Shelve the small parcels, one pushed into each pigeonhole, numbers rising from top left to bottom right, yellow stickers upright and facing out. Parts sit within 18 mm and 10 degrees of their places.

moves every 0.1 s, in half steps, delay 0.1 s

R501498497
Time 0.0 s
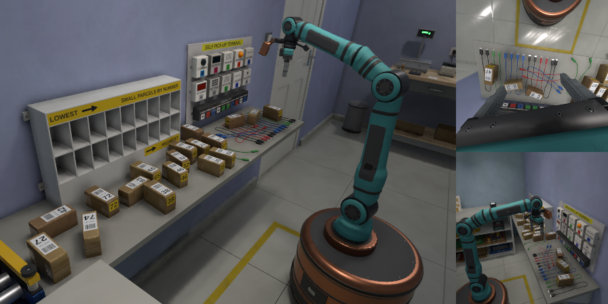C527 R579587664500600500478500402110

B502503500
B508512500
B515525500
B523538500
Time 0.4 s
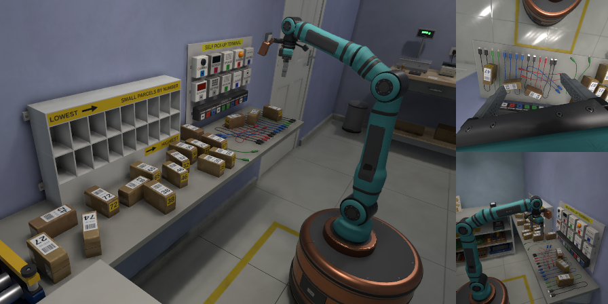C527 R575587661500600500478500402110

B528547501
B532552501
B534554501
B533553500
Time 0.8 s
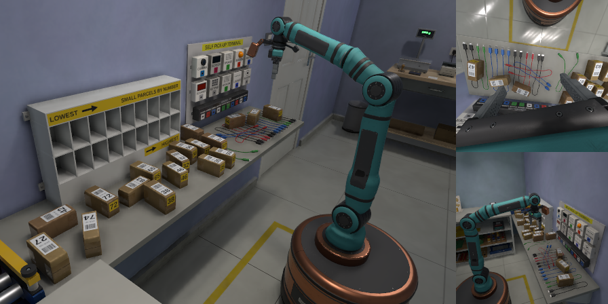C527 R558587643500600500479500402110

B530549500
B525542500
B519531501
B512519501
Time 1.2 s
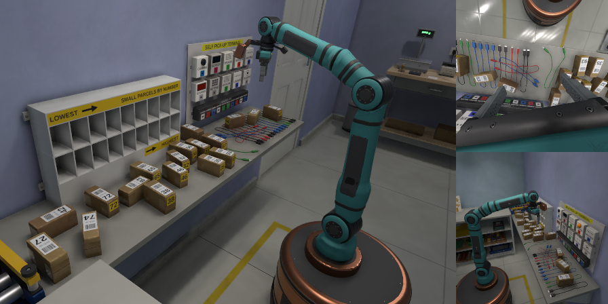C527 R544587628500600500479500402110

hold
hold
hold
hold
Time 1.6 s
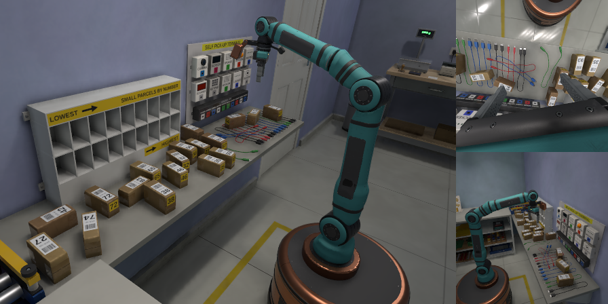C527 R543587627500600500479500402110

hold
hold
R503496497
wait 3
R495512483502502506460
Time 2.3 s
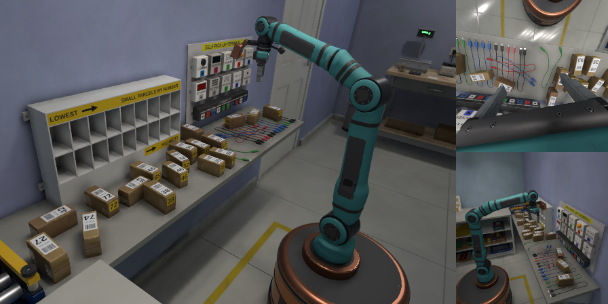C527 R542587627500600500479500402110

R485528465503506512460
R475550441505510522462
R469562426508514529500
R463574416510516535500
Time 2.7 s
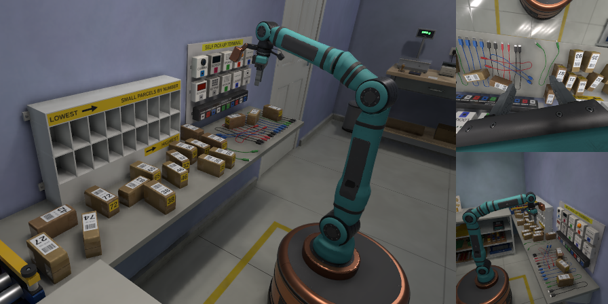C527 R539595619490599503474500403060

R461578410512518538500
R459580407514518540500
R459580407515520541500
R459580407517518541500
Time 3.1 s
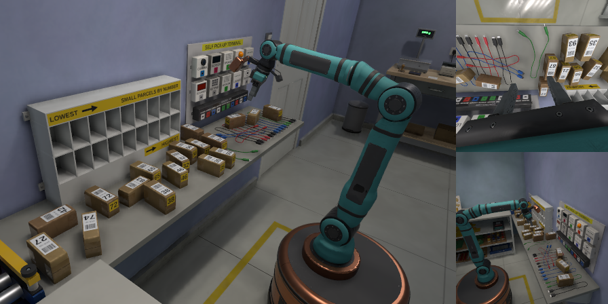C527 R531609603469594513463501407060

R460580408517518541500
R460580408519516540500
R462580410519514540500
R465584411520512542500
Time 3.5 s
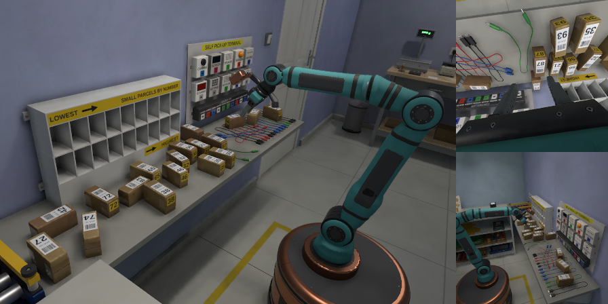C527 R524624588450582527453501412060

R467586416521508541500
R471590421521502539500
R475590428520494537500
R481582439516488532500
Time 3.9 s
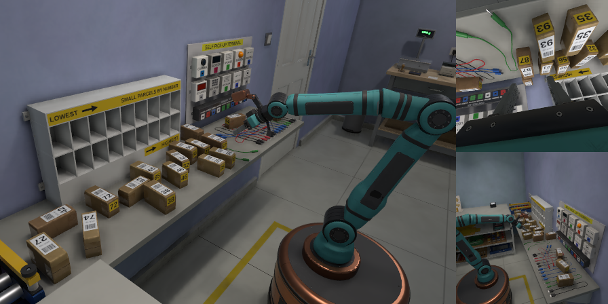C527 R518640574434564538451501413060

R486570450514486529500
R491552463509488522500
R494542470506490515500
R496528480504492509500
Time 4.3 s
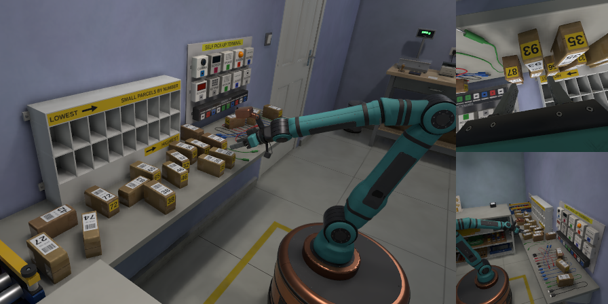C527 R516650567422551537457500410060

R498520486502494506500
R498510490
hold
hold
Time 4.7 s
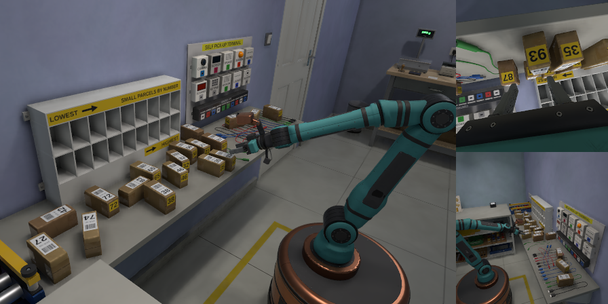C527 R516653565420549536459500409060

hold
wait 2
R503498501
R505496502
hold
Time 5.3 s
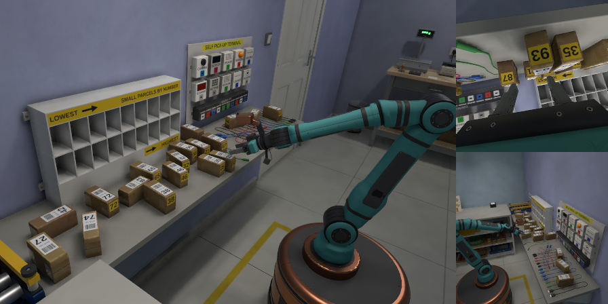C527 R516653565420549536459500409060

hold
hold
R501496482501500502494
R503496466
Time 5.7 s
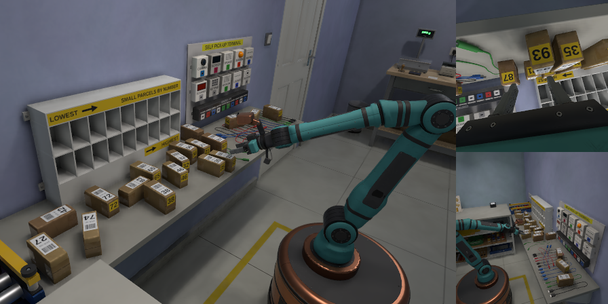C527 R516653565420549536459500409054

R503496455
R503498460
R502500473
hold
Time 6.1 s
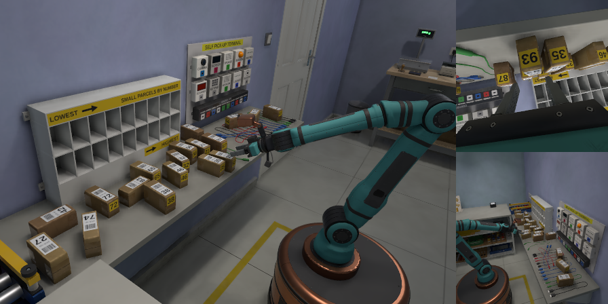C527 R516653558420548536459500409054

hold
hold
R498514501500502500497
R494532502
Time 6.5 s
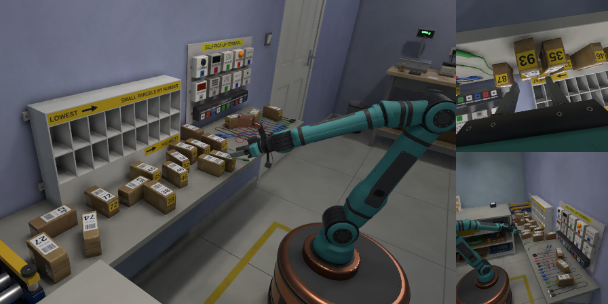C527 R516653557420548536459500409051

R489550505
R487556505500500500497
R491552504
R493542503
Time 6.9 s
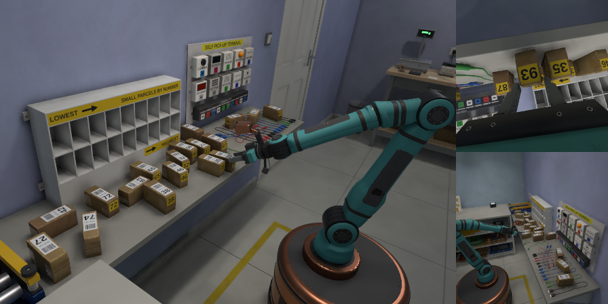C527 R514663558420548537458500409048

R497524503
hold
hold
R502498499500500500496
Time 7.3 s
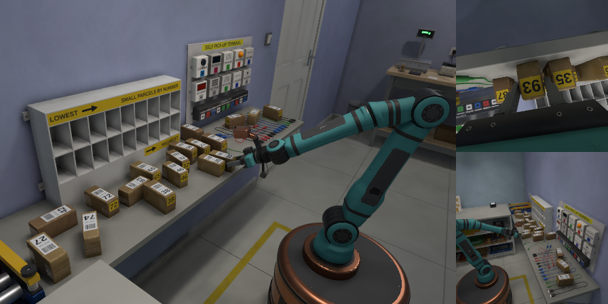C527 R513666559420548537458500409048

hold
R502498499500500500496
R502498499
R502498499500500500496
hold
R502496499
R500484500
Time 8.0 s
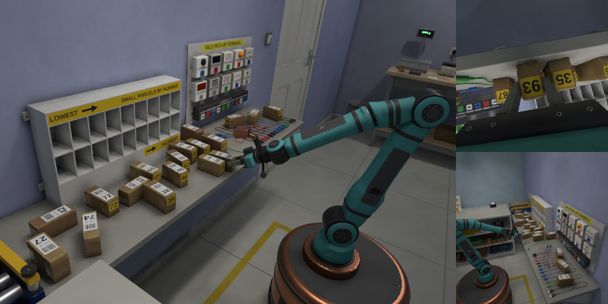C527 R513666559420548537458500409043

R498466501
R496440506500504500500
R491418510500508500500
R481396517501514502500
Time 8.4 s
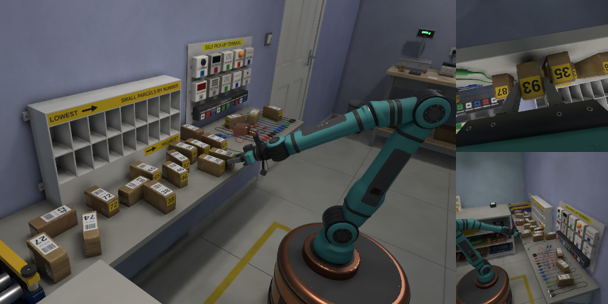C527 R513660559421549537457500410043

R472384520501518502500
R457392522501518502500
R444412521500516500500
R424446516501512502500
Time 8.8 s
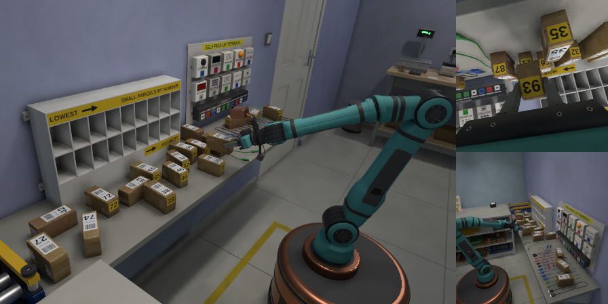C527 R507642563425549545448500414043

R408474512501508502500
R395492513501504502500
R393500514
R408500519
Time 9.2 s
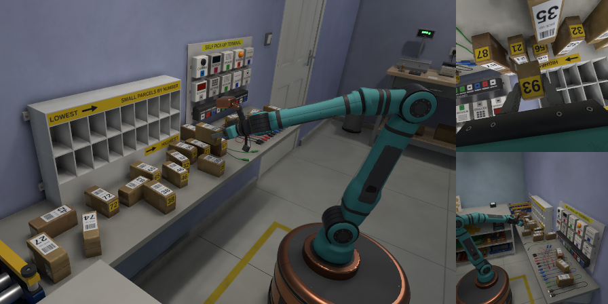C527 R490637565427549549444500417043

R430500518
R460496514
hold
hold
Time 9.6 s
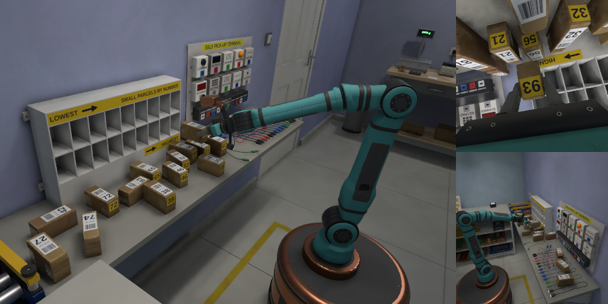C527 R478638568427549549444500417043

hold
hold
R484498513
R463498526
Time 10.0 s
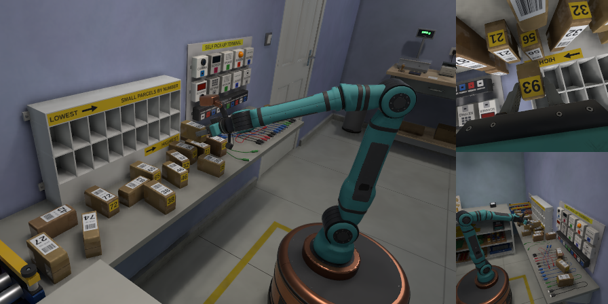C527 R478637568427548549445500417043

R439500541
R427498548
R424496551
R428496550
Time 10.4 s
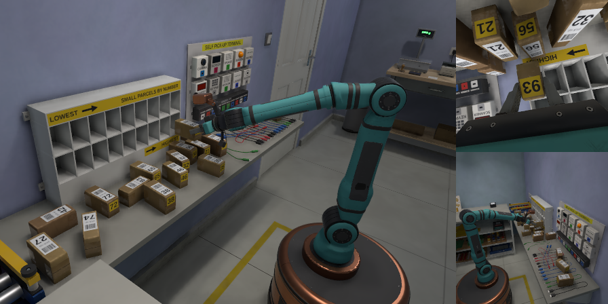C527 R467638575427549548445500417043

R435496547
R443496539
R453498533
R463502526
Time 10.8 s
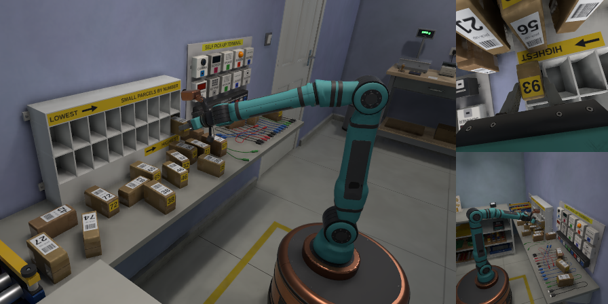C527 R456638583427549548445500417043

R475506519
R483506511
R493504505
hold
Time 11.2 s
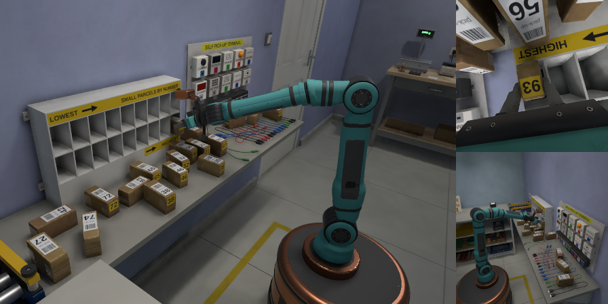C527 R451639586427548548445500417043

hold
R502496499
hold
R500498500500500500510
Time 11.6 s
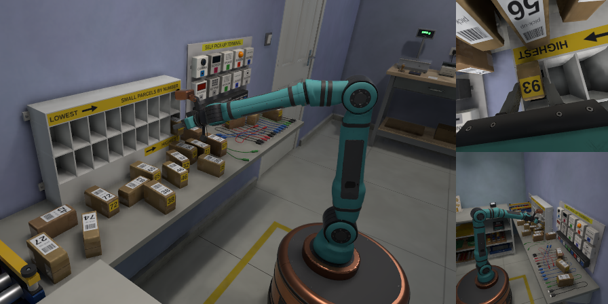C527 R451639587427548549445500417043

R502498499500500500508
R504498498
R516496491
R529496481
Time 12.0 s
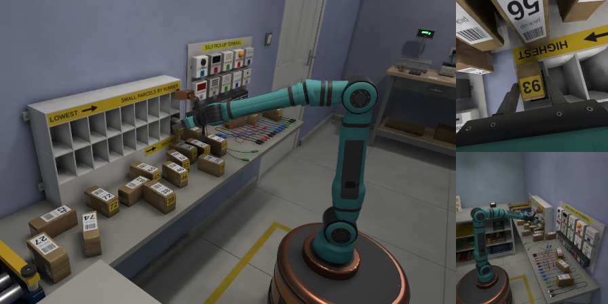C527 R451639586427548549445500417051

R552496468
R567496459
R582490468499500498500
R589484489
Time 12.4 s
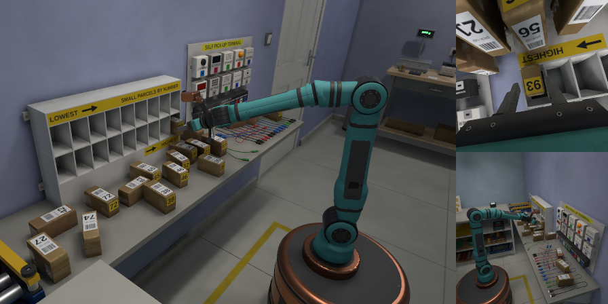C527 R461639580427548549445500417051

R595476521496504495500
R601468549496506495518
R601462571495506493500
R600462584495506493500
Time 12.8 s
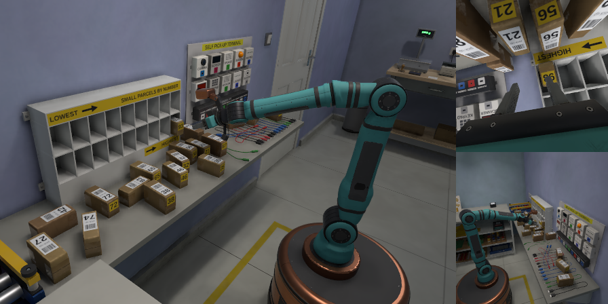C527 R478634587430551549443500418069

R596468590495506493500
R594476595498506494500
R593484598498504496500
R592490602498504496500
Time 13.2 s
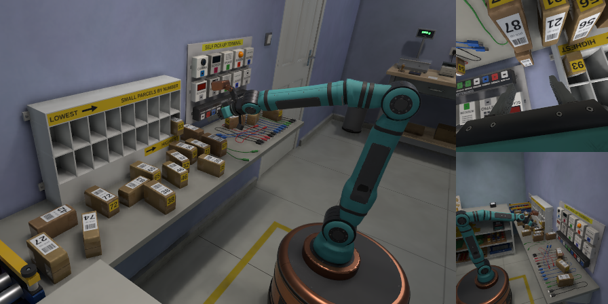C527 R495630603433555550440500420069

R592494602498504496500
R591500603499504498500
R589504604499504498500
R589508606
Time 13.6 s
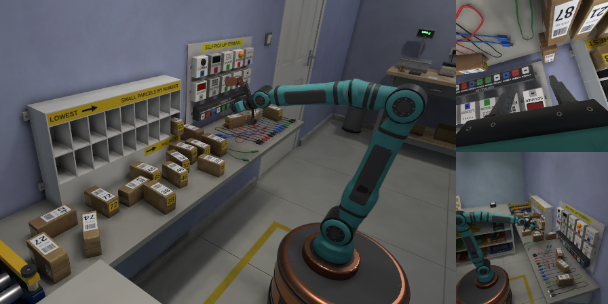C527 R510630621434556550439499421069

R588510607501504497500
R588512607501504497500
R587514605
R585514605500504500500
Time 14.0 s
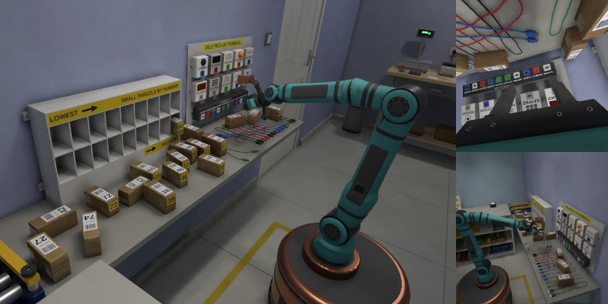C527 R525632640436557551437500422069

R585516605500504500500
R585518605
R585518605501502497500
R584518604501502497500
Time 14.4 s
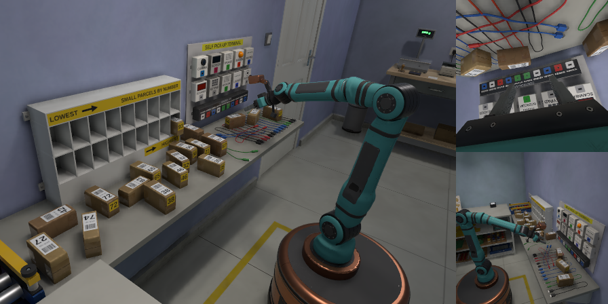C527 R540635659436557552436499423069

R584518604
R584520604499504498500
R584520604
R582520604
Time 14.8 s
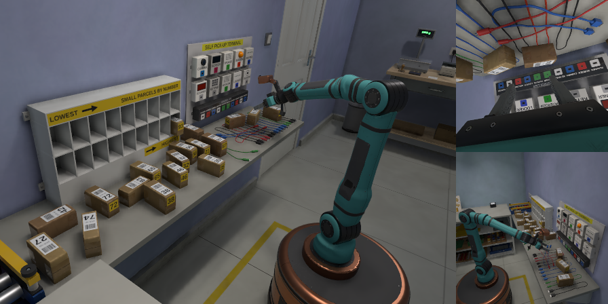C527 R555639678438558553435500424069

R582522603499502498500
R582524603
R582524603
R582522603499502498500
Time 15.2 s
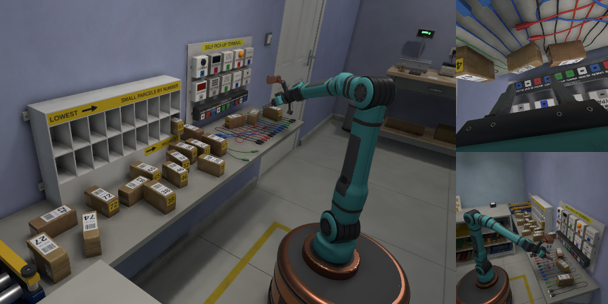C527 R569644696438559552435499424069

R582524603
R582524603
R579522597
R573520591499500498500
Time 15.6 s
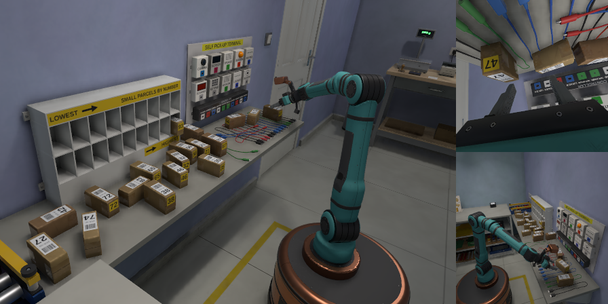C527 R583648715439559552435499424069

R561516574
R547512556
R528504532502502499500
hold
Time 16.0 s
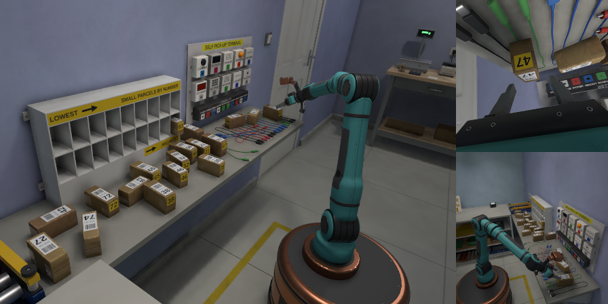C527 R592651726439560552435499424069

R503496501
hold
hold
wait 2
R500496496
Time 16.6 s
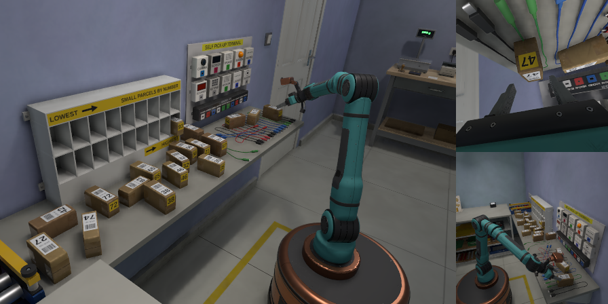C527 R592651726440560553434500425069

hold
hold
hold
R497514499500500500496
R494534502
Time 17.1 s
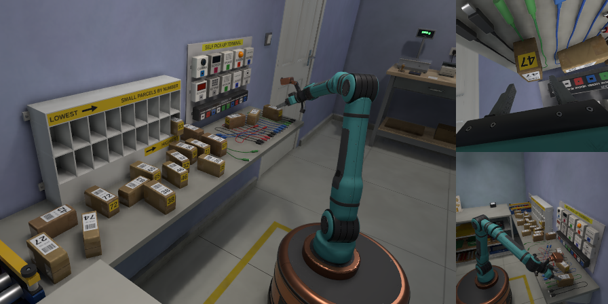C527 R592651726440560553434500425068

R492552506500500500496
R492556508
R493552505500500500496
R494542502
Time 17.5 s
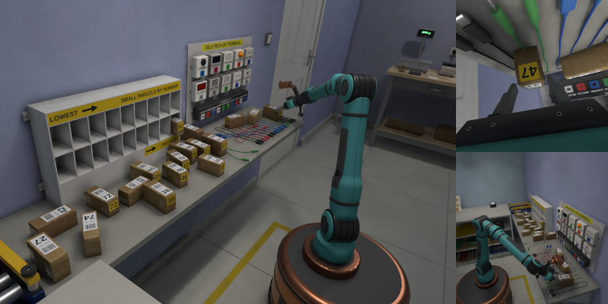C527 R591659727440560553434500425061

R498522501
hold
hold
R501498497500500500496
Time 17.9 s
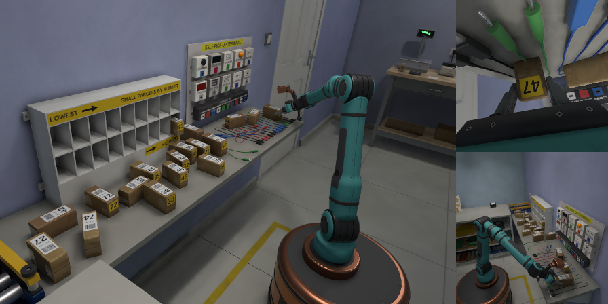C527 R590665728440560553434500425057

hold
R501498497500500500496
hold
R501494497500500500496
